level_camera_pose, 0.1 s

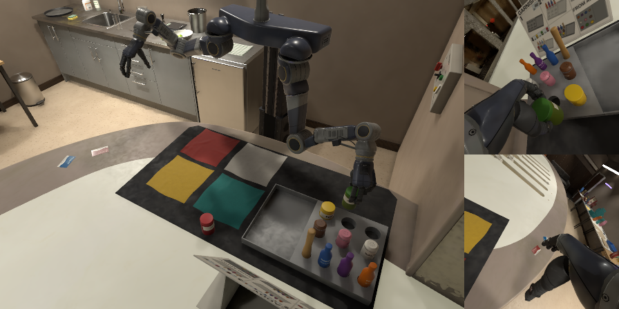R -466 599 1271, 0 100 0, -69 0 -72, 96, tips 15 -12 123, 21 106 124, 4 106 125, -13 107 122, -28 104 102. L 412 846 695, -1 100 0, 19 0 98, 45, tips 15 -14 125, 24 -74 126, 6 -74 125, -10 -43 56, -22 -42 51. Base. Camera 989, -3 67 74, 100 4 0
R383650568500600500431500428096t500500500i500500500m500500500r500500500l500500500 L603711424499600500519500598045t500500500i500500500m500500500r500500500l500500500 B500500500

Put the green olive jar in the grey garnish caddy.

L603712415500600499520501598030t501478497i499511498m501510497r500501500l501500500
